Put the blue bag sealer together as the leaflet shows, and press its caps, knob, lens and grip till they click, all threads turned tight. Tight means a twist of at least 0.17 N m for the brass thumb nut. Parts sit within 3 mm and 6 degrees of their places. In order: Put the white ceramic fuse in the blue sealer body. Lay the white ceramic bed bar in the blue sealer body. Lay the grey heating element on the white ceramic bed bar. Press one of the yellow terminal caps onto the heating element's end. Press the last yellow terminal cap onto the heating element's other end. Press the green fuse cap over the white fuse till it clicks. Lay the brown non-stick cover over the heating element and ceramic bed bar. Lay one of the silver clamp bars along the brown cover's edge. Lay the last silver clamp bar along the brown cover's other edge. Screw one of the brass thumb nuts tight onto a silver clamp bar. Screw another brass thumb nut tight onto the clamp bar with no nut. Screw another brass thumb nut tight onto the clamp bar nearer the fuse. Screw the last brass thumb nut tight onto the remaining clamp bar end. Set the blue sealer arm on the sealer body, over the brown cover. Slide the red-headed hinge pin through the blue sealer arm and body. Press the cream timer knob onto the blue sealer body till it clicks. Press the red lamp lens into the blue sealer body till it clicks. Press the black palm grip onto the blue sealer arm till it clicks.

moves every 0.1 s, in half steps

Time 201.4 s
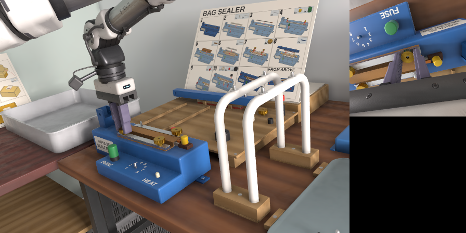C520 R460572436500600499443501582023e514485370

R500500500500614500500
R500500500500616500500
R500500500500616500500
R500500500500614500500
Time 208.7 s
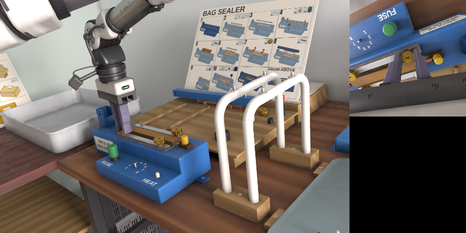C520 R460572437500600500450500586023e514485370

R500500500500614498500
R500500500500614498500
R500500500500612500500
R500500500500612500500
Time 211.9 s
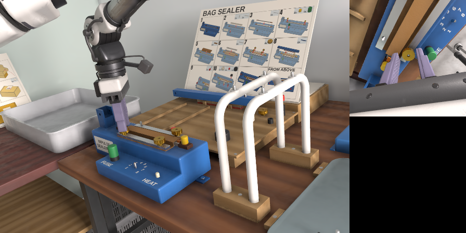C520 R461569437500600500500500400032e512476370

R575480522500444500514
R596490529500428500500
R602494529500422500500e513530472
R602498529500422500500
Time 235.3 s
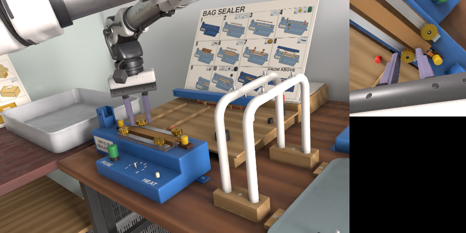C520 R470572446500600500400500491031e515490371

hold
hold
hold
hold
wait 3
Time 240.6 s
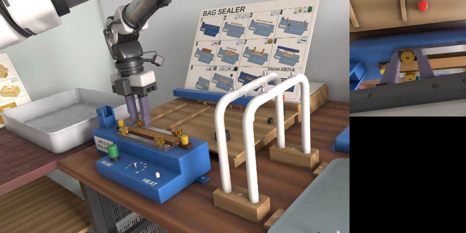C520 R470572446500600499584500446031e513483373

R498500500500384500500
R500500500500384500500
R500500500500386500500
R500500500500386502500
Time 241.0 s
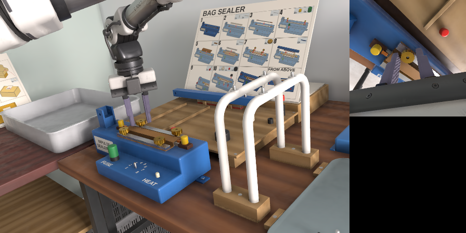C520 R470572446500600500599500517031e514486373

R500500500500386502500
R500500500500386500500
R500500500500384500500
R500500500500384500500
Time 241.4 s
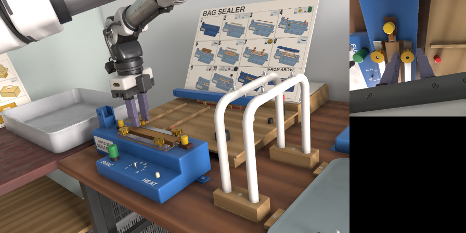C520 R470572446500600500545500589031e514487372

R500500500500386500500
R500500500500386500500
R500500500500384500500
R500500500500384500500
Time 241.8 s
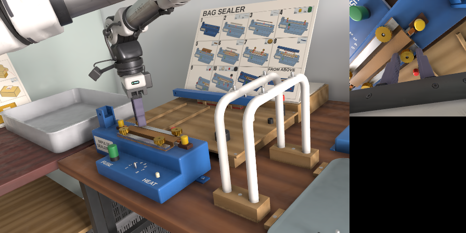C520 R470572446500600500464500593031e514489372

R500500500500386500500
R500502500500386500500
R500502500500384500500
R500500500500384500500
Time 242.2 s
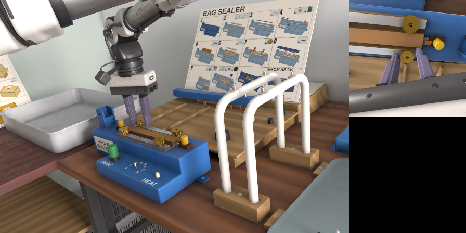C520 R470572446500600500411500545031e515490371

R500498500500386500500
R500500500500394500500
R500500500500432500500
R500500500500472500500
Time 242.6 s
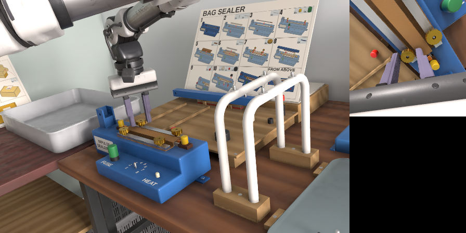C520 R470572446500600500406500467031e515491371

hold
R500500500500500500483
hold
hold
hold
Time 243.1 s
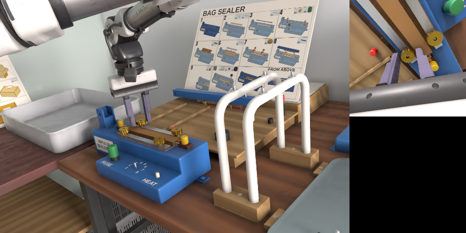C520 R470572446500600500407500464031e515491371

hold
hold
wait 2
R500500500500548500500e498504504
R500500500500594500500
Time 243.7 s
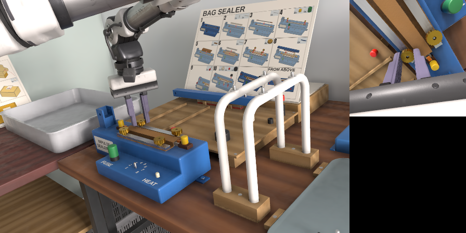C520 R470572446500600500403500476023e515491371

R500500500500614500500
R500500500500614500500
R500500500500614500500
R500500500498614500500
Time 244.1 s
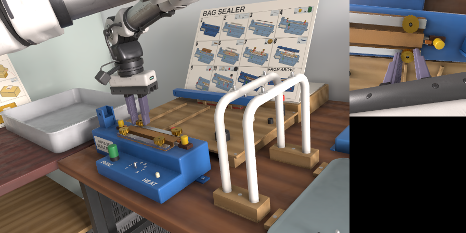C520 R470572446500600500411500547023e515490371

R500500500498616500500
R500500500500616500500
R498500500500614498500
R498500500500614500500
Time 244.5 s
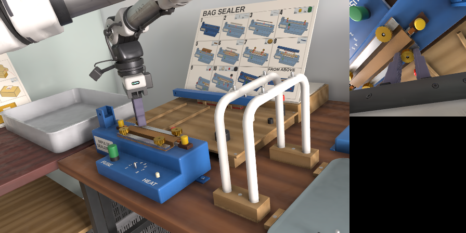C520 R470572446500600500485500599023e515488372

R498500500500616500500
R498500500500616500500
R498500502500614500500
R498500502500614500500
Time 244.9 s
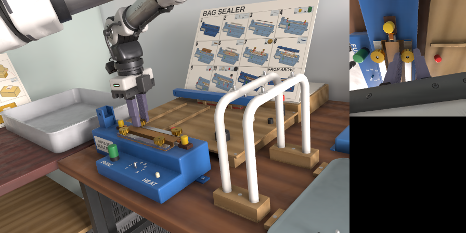C520 R470572446500600499555500583023e514487372

R498500502500616500500
R500500502502616500500
R500500502502614500500
R500498502500614500500e498498502
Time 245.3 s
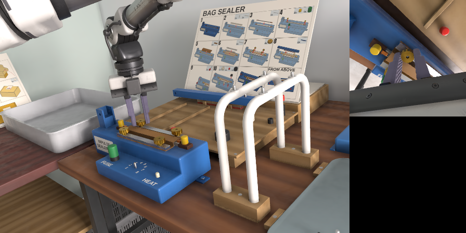C520 R470572446500600500600500505023e514485372

R500498502500616500500
R500498502500616498500
R500498502500616498500
R500498502500614498500
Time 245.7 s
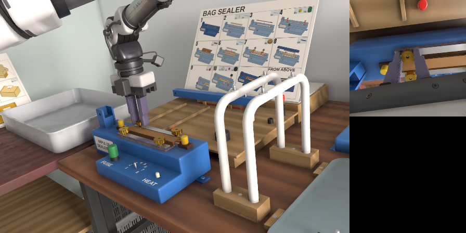C520 R469572446500600499570500429023e513483373

R502498502500614498500
R502498502500616498500
R502498502500616498500
R502498502500614498500
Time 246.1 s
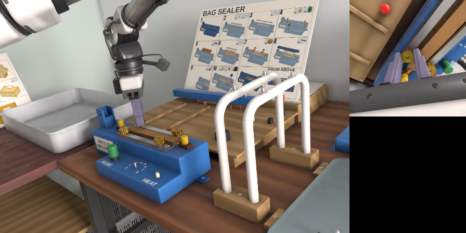C520 R469572446500600500495500400023e512481374

R502498500500614500500
R502498500500608500510
R502498500500570500508
hold
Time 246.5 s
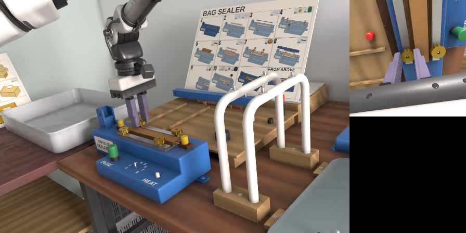C520 R469572446500600500431500427029e511478374

R502498500500504500500
R500500500
hold
hold
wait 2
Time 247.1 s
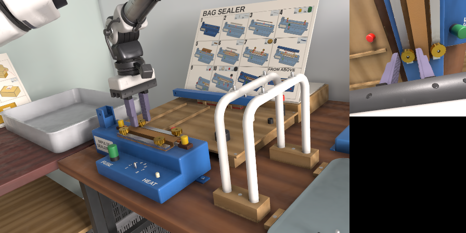C520 R470572446500600500430500429031e511478374

R500500500500458500500
R500500500500414500500
R500500500500396500500
R500500500500394500500
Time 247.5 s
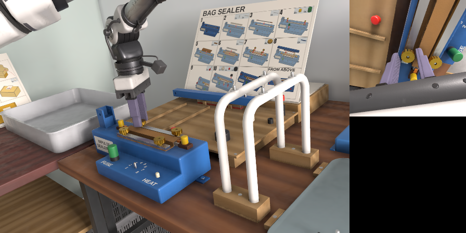C520 R470572446500600500481500402031e512479374

R500500500500394500500
R500500500500394500500
R500500500500394500500
R500500500500394500500e507518493
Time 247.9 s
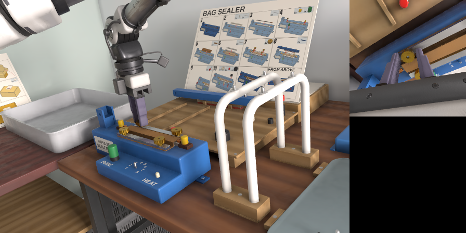C520 R470572446500600499547500411031e513482373

R500500500500394500500
R500500500500394500500
R500500500500394500500
R500500500500394500500
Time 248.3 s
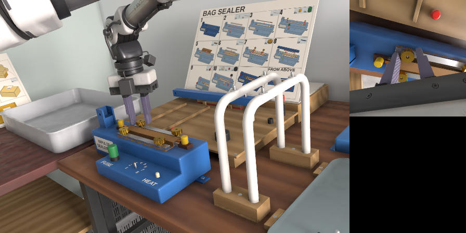C520 R470572446500600499595500469031e514485373

R500502500500392500500
R500502500500392502500
R500500500500394502500
R500500500500394500500
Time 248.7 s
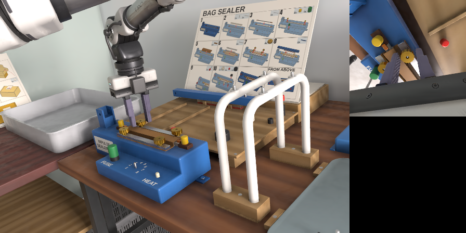C520 R470572446500600500585500553031e514486372

R500500500500394500500
R498500500500394500500
R500500500500394500500
R500500500500394500500
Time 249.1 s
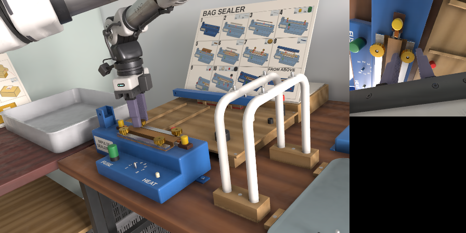C520 R470572446500600500533500594031e514488372

R500500500500394500500
R500500500500394500500
R500500500500394500500
R500500500500402500500
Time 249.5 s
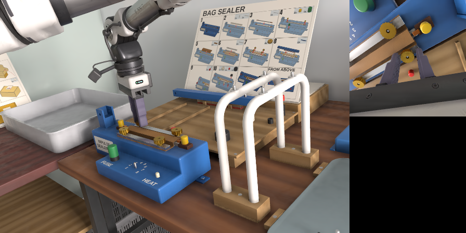C520 R470572446500600500450500586031e515489372

R500500500500436500500
hold
hold
R500500500498500500483
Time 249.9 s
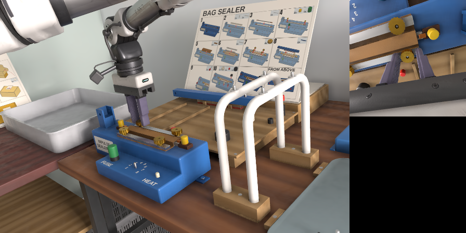C520 R470572446500600500434500575031e515489372

hold
hold
hold
hold
hold
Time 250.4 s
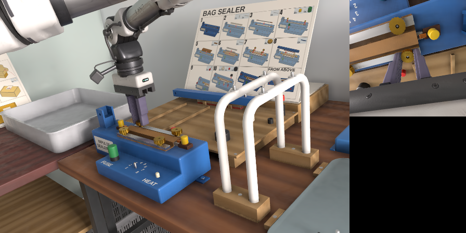C520 R470572446500600499434501575023e515489372

R500500502502546500500e503506494
R500500502502590500500
R500500502502610500500
R500500502502610500500
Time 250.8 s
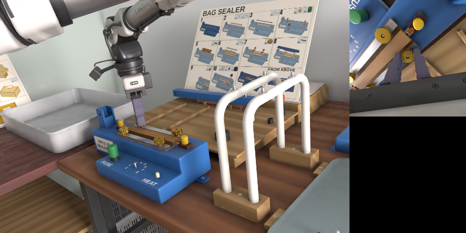C520 R470572446500600499490501599023e515489372

R500500502502610500500
R500500502502610500500
R500500502502612500500
R500500502502612500500
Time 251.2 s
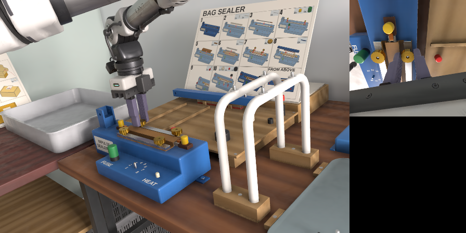C520 R470572446500600499556501583023e514488372

R500500502500610500500
R500500502500610500500
R500500502500610498500
R500500502500612498500
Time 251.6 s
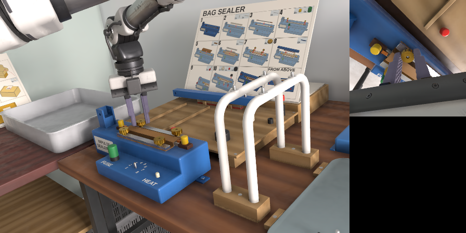C520 R470572446500600499600500507023e514486372

R500500502502612498500
R500500502502610498500
R500500502500610500500
R500500502500612500500
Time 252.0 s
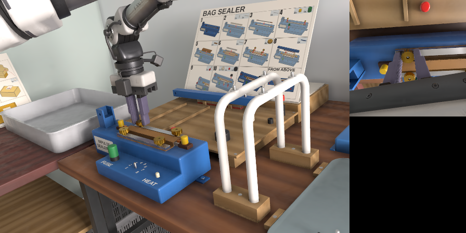C520 R470572446500600500574500433023e513484373

R500500500500612500500
R498500498500612500500
R498498500500614500500
R500498500500606500500
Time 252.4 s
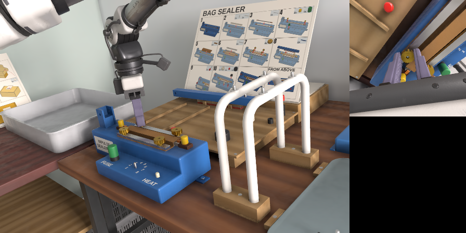C520 R470572446500600500504500400023e513481373

R500500502500568500500
R500500500
R500500502500508500500
hold
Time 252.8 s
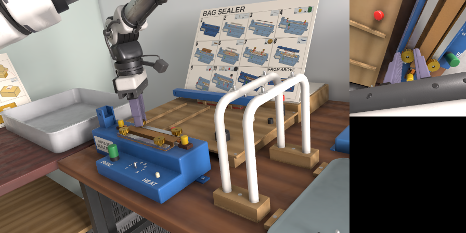C520 R469572446500600500484500401023e512480374

hold
R502500500500502500510
R502500500500502500509
hold
R500500500500500500500
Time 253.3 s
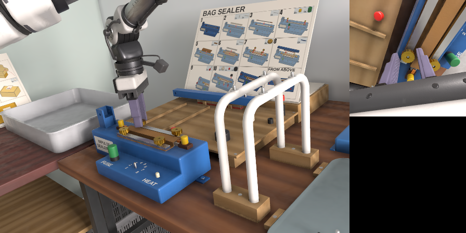C520 R470572446500600500483500401033e512480373

hold
hold
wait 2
R498484498500498500500
R491470493500496500500
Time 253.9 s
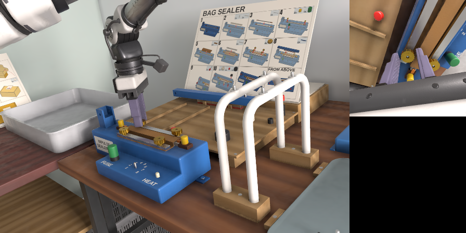C520 R469571446500600500484500401032e512480373

R473476475500484500500
R457492459500472500500
R457506457500472500500
R468512465500480500500
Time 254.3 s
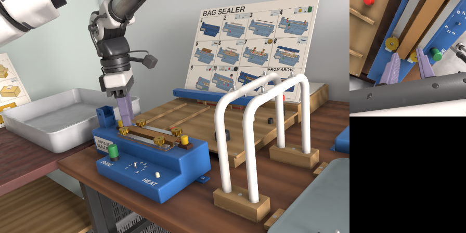C520 R463568440500600500497500400032e512477371

R482518480500488500500
R493522493
hold
R500506500
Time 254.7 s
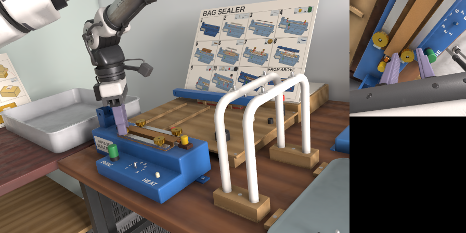C520 R460572437500600500505500400032e512478371

R500500500
hold
R500500500500500500482
hold
hold
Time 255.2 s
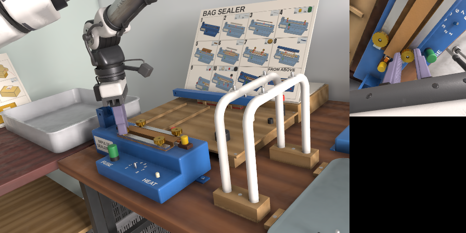C520 R460572437500600500505500400024e512478371

hold
R500500500500504500500
R500500500500526500500
R500500500500548500500
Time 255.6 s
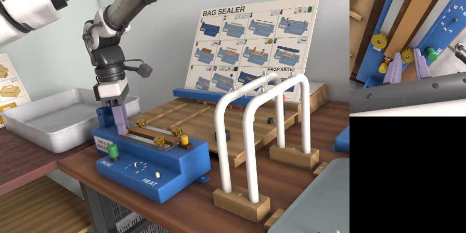C520 R460572437500600500493500400023e512478371

R500500500500562500500
R500500500500560500500
R500500500500538500500
hold
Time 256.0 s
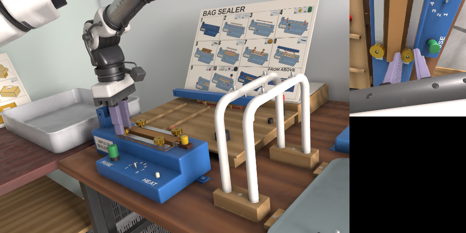C520 R460572437500600500462500407023e512477372

hold
R502500500500502500510
R502500500500502500509
hold
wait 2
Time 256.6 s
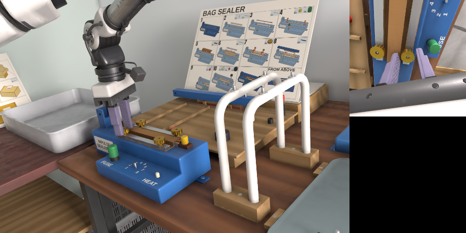C520 R460572437500600500461500408032e512477372

hold
hold
hold
R500484502
R505470506500494500500
